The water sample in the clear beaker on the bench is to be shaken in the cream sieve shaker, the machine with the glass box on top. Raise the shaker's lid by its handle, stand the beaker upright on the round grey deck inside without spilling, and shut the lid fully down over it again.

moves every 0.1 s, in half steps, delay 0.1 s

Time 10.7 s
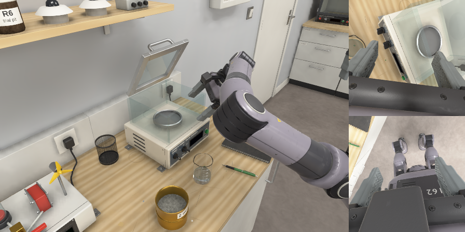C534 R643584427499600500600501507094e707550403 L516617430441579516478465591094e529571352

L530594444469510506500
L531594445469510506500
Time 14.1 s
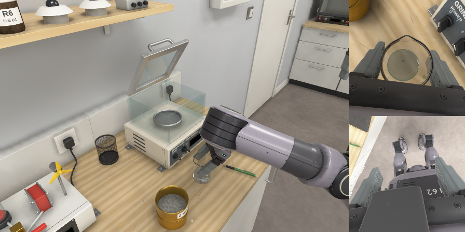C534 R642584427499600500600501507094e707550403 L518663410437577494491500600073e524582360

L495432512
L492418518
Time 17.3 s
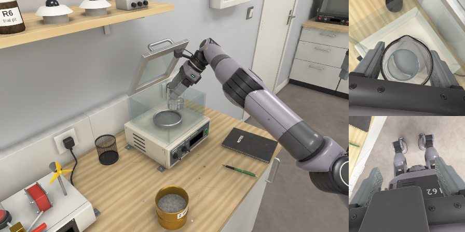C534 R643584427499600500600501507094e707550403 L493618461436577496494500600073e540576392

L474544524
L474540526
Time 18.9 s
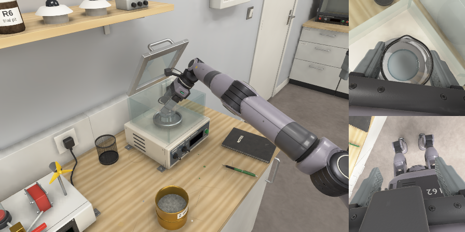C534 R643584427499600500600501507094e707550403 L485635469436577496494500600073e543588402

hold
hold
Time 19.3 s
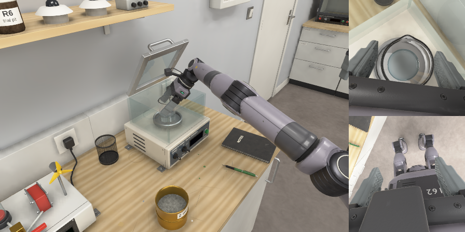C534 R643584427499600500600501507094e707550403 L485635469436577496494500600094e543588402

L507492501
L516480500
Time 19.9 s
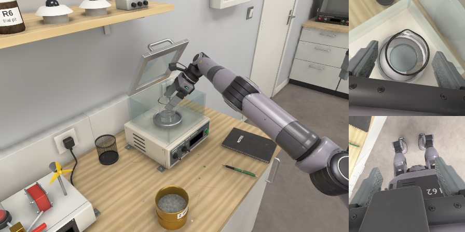C534 R643584427499600500600501507094e707550403 L492627469436577496494500600094e544581400

L531430469514494497500
L521426451520492495460
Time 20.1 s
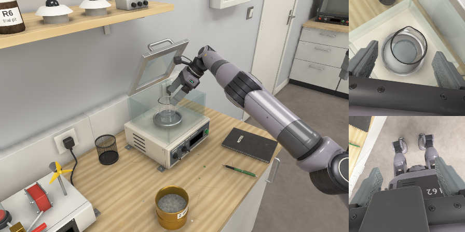C534 R643584427499600500600501507094e707550403 L495621468437577497493498600094e544579398

L512426452527490494460
L510428465530488492460
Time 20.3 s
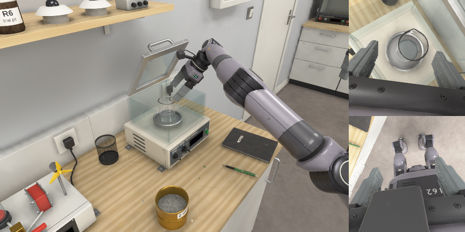C534 R643584427499600500600501507094e707550403 L497614463438578501490490599094e541573390

L506430483532486491500
L507432496534486492500
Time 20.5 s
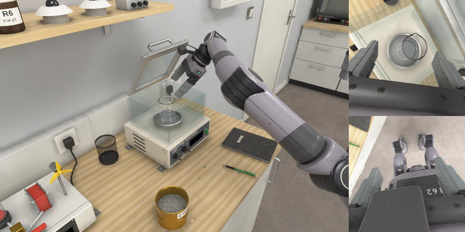C534 R643584427499600500600501507094e707550403 L499604458440579509484477596080e538569381

L505432502535486494460
L504432502535486494467
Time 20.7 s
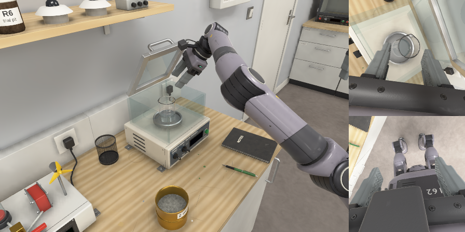C534 R643584427499600500600501507094e707550403 L499598458441579515480468593054e537569379

L504432502534486492500
L504432502534486492500
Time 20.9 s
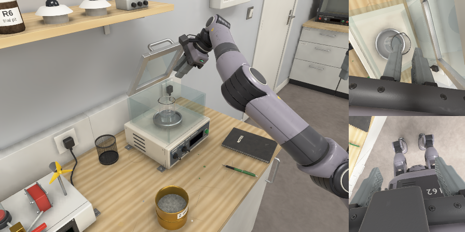C534 R643584427499600500600501507094e707550403 L499591458442578522475457586021e537567377

L500432504535486494500
L498434508535486494500
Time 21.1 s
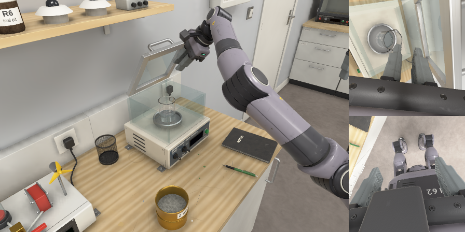C534 R643584427499600500600501507094e707550403 L500584458443577529469447579021e537566375

L486438520535486494500
L472444532535488494500
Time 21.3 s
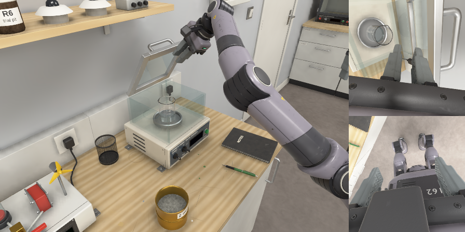C534 R643584427499600500600501507094e707550403 L499575460443573538462436567021e538564374

L459450542534488495500
L456456544531488494500
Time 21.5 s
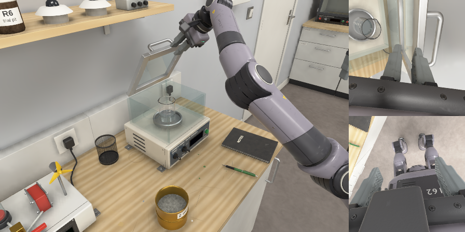C534 R643584427499600500600501507094e707550403 L496569463443569545458429556021e540564377

L465466536525490495500
L477478525515494498500
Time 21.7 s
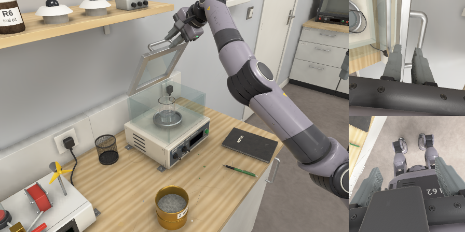C534 R643584427499600500600501507094e707550403 L492566467443566548455425549021e541564379

L488488511507498501500
hold
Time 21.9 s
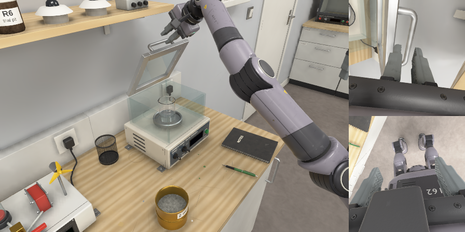C534 R643584427499600500600501507094e707550403 L490563470442564551453423543021e543564383

hold
hold
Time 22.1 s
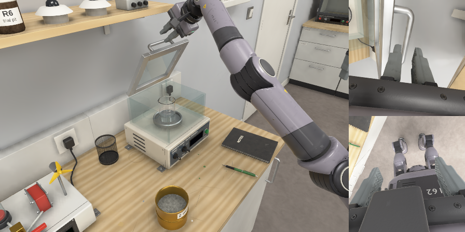C534 R643584427499600500600501507094e707550403 L489563470442563551453422542021e543564384

L492506507
L485514513
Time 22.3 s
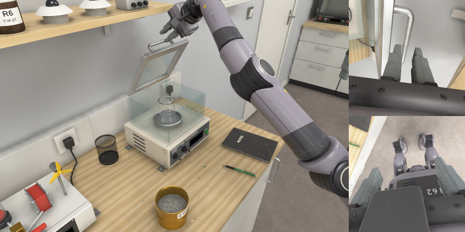C534 R643584427499600500600501507094e707550403 L489563470442563552453422542021e543565384

L477522520
L473526522
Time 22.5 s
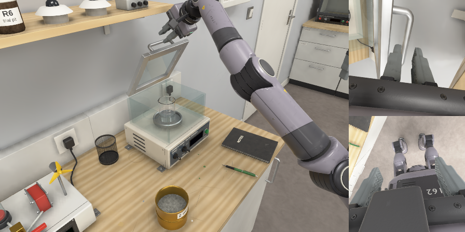C534 R643584427499600500600501507094e707550403 L488564471442563551453422542021e544565385

L474526524
L476526523
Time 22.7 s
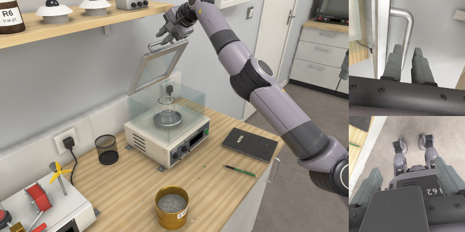C534 R643584427499600500600501507094e707550403 L485567474442563551453422542021e544567389

L480520518
L486514512500498500487
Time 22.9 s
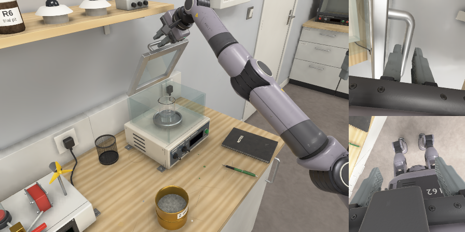C534 R643584427499600500600501507094e707550403 L482569476442563552453422542021e546570393

L494508506
L500506500
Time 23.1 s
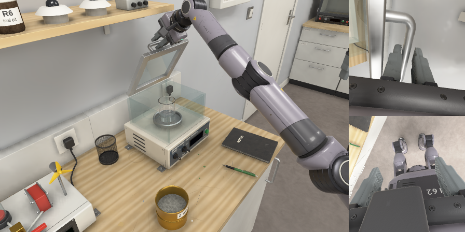C534 R642584427499600500600501507094e707550403 L481571478442563551453422542021e549572398

hold
hold
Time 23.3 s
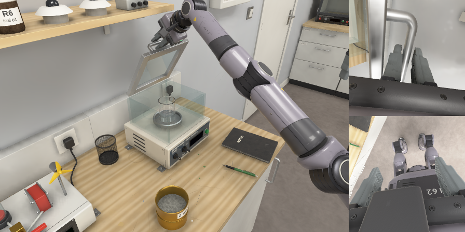C534 R643584427499600500600501507094e707550403 L481572478442563551453423542011e548572397

L501498497502500499500
hold
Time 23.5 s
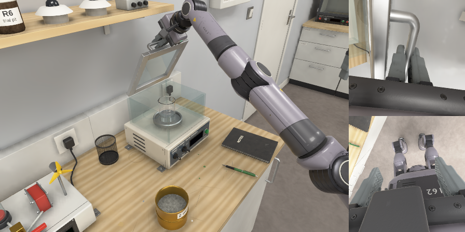C534 R643584427499600500600501507094e707550403 L481572478441563551453422542012e547572396

hold
hold
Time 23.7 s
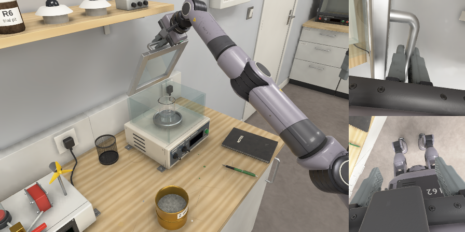C534 R642584427499600500600501507094e707550403 L481572478441563551454422542012e547571395

L507502492
L516508484
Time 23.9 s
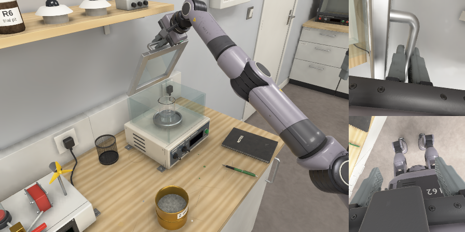C534 R643584427499600500600501507094e707550403 L481572478441563551454422542012e547571395

L528518473
L538528465
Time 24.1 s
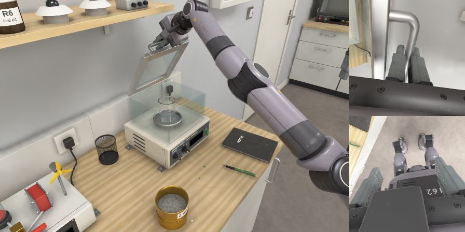C534 R642584427499600500600501507094e707550403 L482573477441562551454422542012e543570390

L544538459
L547548457
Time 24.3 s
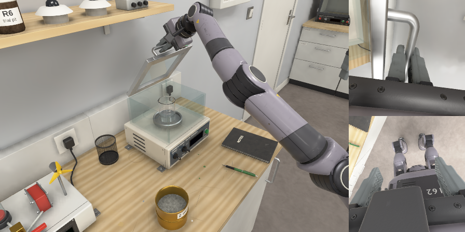C534 R643584427499600500600501507094e707550403 L486575473441562551454422542012e538569381

L545556458
L540560461
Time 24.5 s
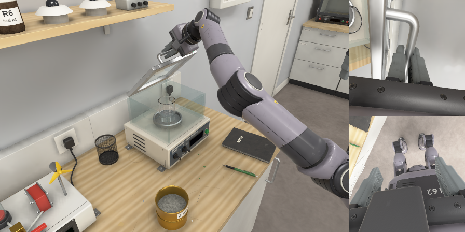C534 R643584427499600500600501507094e707550403 L491580469441562551455421542012e534570373

L536564466
L532570468
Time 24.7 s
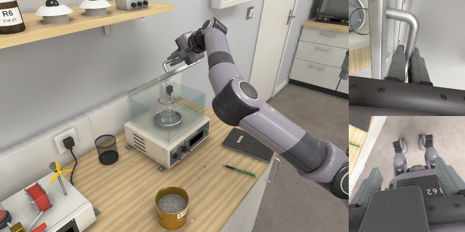C534 R643584427499600500600501507094e707550403 L496585464441562552455421542012e530572367

L528572473
L521572476
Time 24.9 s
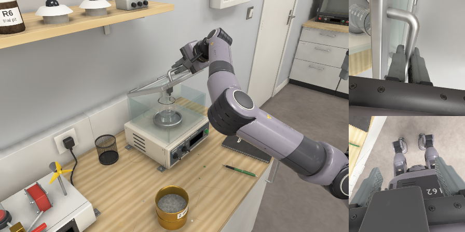C534 R643584427499600500600501507094e707550403 L499592461441562552454421542012e527576363

L517566481
L511556487
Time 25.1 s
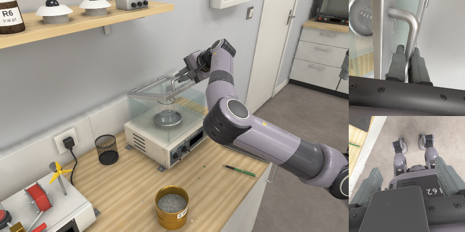C534 R643584427499600500600501507094e707550403 L503601458441562552454422542012e524582359

L507542492
L502528495
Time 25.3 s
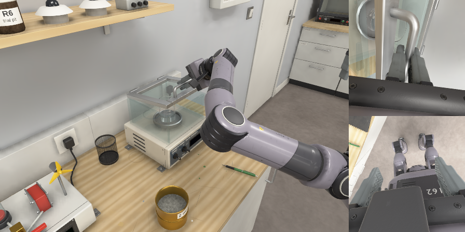C534 R643584427499600500600501507094e707550403 L504606457441562551454422542012e523583358

L500518496
L499512498
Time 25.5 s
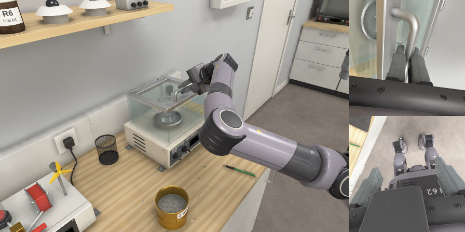C534 R643584427499600500600501507094e707550403 L504609457441562551454422542012e523585358

L497510499
L497510499
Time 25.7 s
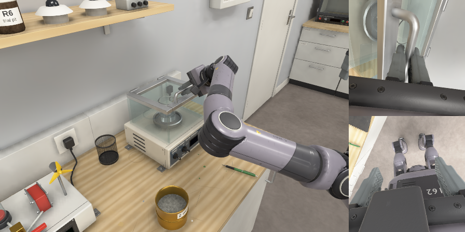C534 R643584427499600500600501507094e707550403 L504610456441562551454422542012e522585358

L497510499
L497510499
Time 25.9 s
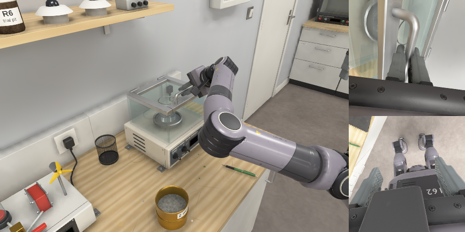C534 R643584427499600500600501507094e707550403 L505611456441562551454422542012e522586358

L497510499
L497510499
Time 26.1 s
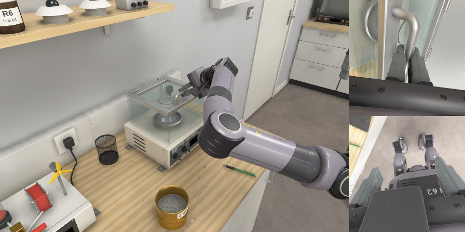C534 R643584427499600500600501507094e707550403 L505612456441562551454422542012e522586358

L497508499
L497510499
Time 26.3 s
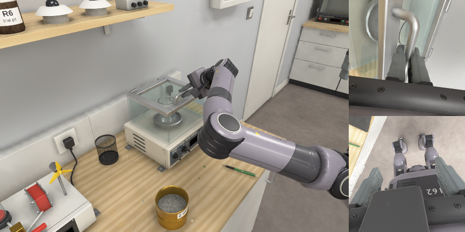C534 R643584427499600500600501507094e707550403 L505612456441562552454422542012e522586358

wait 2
L497504499500500496514
L498498501
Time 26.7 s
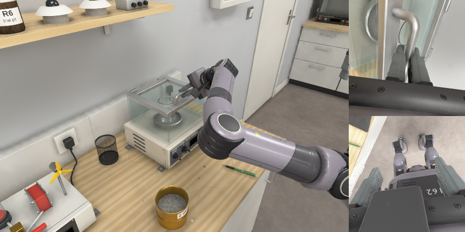C534 R643584427499600500600501507094e707550403 L505612456441562552454421541012e522586357

L498496501
L500494500
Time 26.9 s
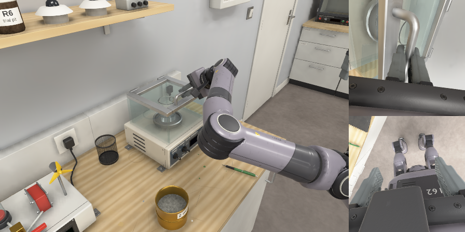C534 R643584427499600500600501507094e707550403 L505612456442563551453422542026e522586357

L507490496
L515482487
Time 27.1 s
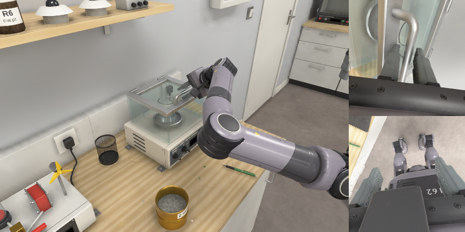C534 R643584427499600500600501507094e707550403 L505612456442563552453422542026e522586357

L524472477
L533462470500500500540
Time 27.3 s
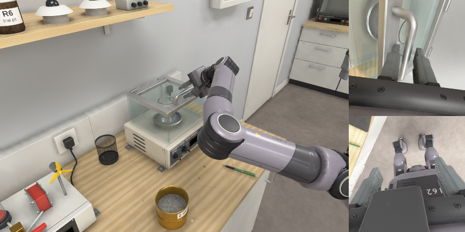C534 R643584427499600500600501507094e707550403 L506610455442563552453422542026e522586357

L542456465498500501540
L546450460498500501540
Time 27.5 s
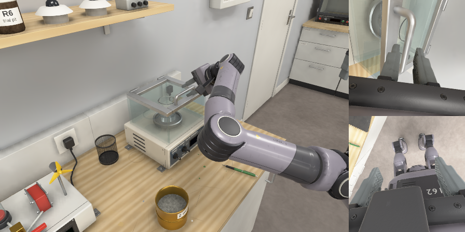C534 R643584427499600500600501507094e707550403 L509606452442563552453422541026e522586355

L549446456500500500540
L549446456500500500540e505486488
